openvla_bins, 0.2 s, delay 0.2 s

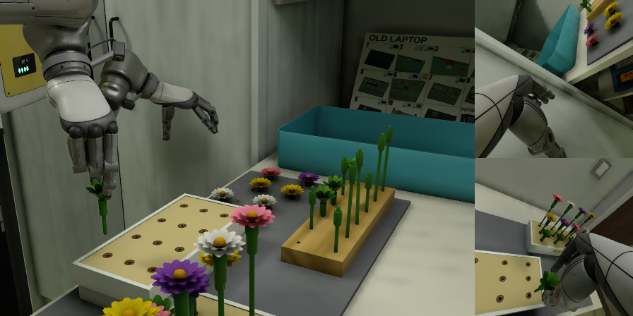R -187 33 731, 1 94 34, 48 29 -83, 21, tips 14 24 134, 16 75 136, 7 47 72, -11 45 64. L -119 -64 1326, 19 75 63, -97 22 3, 104, tips 9 10 133, 25 -112 135, 6 -113 135, -11 -113 131. Base. Camera 459, -1 -94 -34

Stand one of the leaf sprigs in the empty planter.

127 138 133 128 128 128 15 128 128 128 128 128 128 128 128 128 128 128 128 128 128 128 128 128 128 255 128 128 128 128 128 128 128 128 128 128 128 128 128 128 128
